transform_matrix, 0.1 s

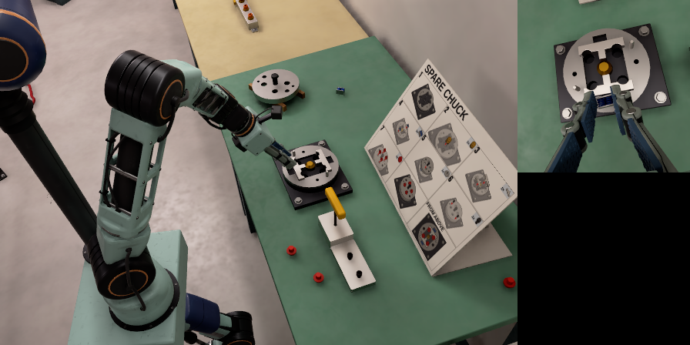R 362 363 90, 48 15 -87, 29 -96 -1, 23. Base. Camera 353 -500 1015, -5 66 -75, 99 -6 -12
matrix: 0.830 0.288 0.477 0.362 0.245 -0.958 0.151 0.363 0.501 -0.008 -0.866 0.090; gripper: 0.023
base: 0.000 0.000 0.000

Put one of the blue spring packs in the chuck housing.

matrix: 0.844 0.229 0.486 0.368 0.194 -0.973 0.122 0.360 0.501 -0.008 -0.866 0.078; gripper: 0.001
